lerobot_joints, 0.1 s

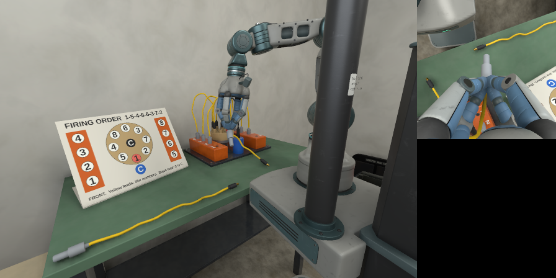R joints 52 -109 -4 106 -22 70 39, 293 179 223, -4 17 -98, 78 62 7, 1, tips 0 -6 160, 11 0 160, 0 13 158, -13 0 158. Torso joints 577. Base. Camera -284 476 355, 90 -33 -27, -36 -93 -5
{"j1.pos": 52.3, "j2.pos": -108.5, "j3.pos": -4.1, "j4.pos": 105.9, "j5.pos": -22.4, "j6.pos": 69.8, "j7.pos": 39.5, "grip.pos": 0, "thumb_x.pos": 0.0, "thumb_y.pos": -6.5, "thumb_z.pos": 159.5, "index_x.pos": 10.6, "index_y.pos": 0.0, "index_z.pos": 159.6, "middle_x.pos": 0.0, "middle_y.pos": 13.2, "middle_z.pos": 158.3, "ring_x.pos": -12.8, "ring_y.pos": 0.0, "ring_z.pos": 158.5, "t1.pos": 576.7, "forward.pos": 0.0, "left.pos": 0.0, "turn_left.pos": 0.0}

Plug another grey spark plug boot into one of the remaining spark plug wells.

{"j1.pos": 55.6, "j2.pos": -113.3, "j3.pos": -6.3, "j4.pos": 106.5, "j5.pos": -1.1, "j6.pos": 77.2, "j7.pos": 6.9, "grip.pos": 0, "thumb_x.pos": 0.0, "thumb_y.pos": 15.0, "thumb_z.pos": 146.1, "index_x.pos": -19.9, "index_y.pos": 0.0, "index_z.pos": 139.1, "middle_x.pos": 0.0, "middle_y.pos": -14.3, "middle_z.pos": 140.8, "ring_x.pos": 14.7, "ring_y.pos": 0.0, "ring_z.pos": 140.5, "t1.pos": 576.1, "forward.pos": 0.0, "left.pos": 0.0, "turn_left.pos": 0.0}
